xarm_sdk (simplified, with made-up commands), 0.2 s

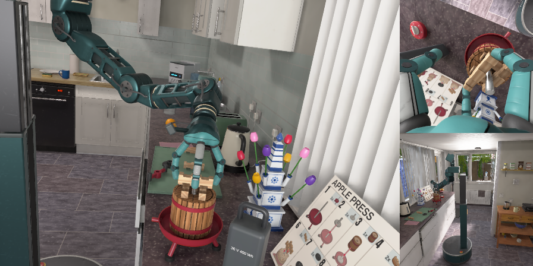R 414 -544 1089, -11 -27 -96, 32 90 -29, 101, tips 0 -58 152, 51 30 152, -52 30 152. Base. Camera 167 -1250 1452, 31 90 -30, 95 -29 12
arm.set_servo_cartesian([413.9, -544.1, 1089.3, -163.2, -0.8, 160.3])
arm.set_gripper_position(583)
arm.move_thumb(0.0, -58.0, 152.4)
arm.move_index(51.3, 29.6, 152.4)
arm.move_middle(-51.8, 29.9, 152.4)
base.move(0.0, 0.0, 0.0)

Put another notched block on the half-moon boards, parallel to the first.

arm.set_servo_cartesian([414.0, -543.2, 1087.8, -163.2, -0.8, 160.3])
arm.set_gripper_position(499)
arm.move_index(35.9, 20.7, 151.4)
arm.move_middle(-34.8, 19.9, 151.4)
